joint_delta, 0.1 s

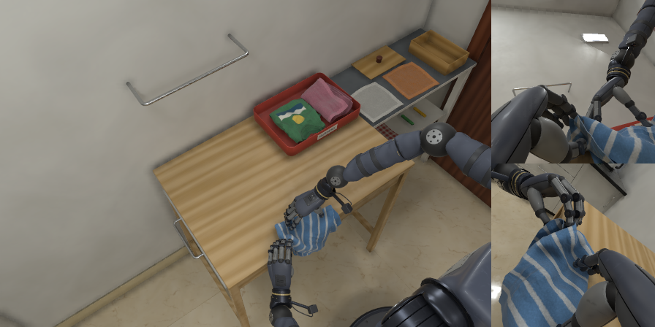R joints 86 -4 -132 62 -32 19 127, 542 126 836, 1 2 -100, 18 98 2, 96, tips 16 -12 123, 21 104 125, 4 107 126, -13 107 122, -28 104 102. L joints -1 33 -25 68 8 65 36, 489 235 852, 73 -66 -18, -24 -1 -97, 27, tips 15 -25 124, 21 -68 125, 4 -68 125, -12 -69 122, -28 -70 109. Torso joints 748. Base. Camera 44 551 2099, 53 -24 -81, -51 -86 -8

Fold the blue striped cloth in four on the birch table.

R484504522473495533466500t499500500i500501500m500499500r500500500l500499500 L498494501503500494493501t500500500i500500500m500501500r500500500l500500500 B500500500
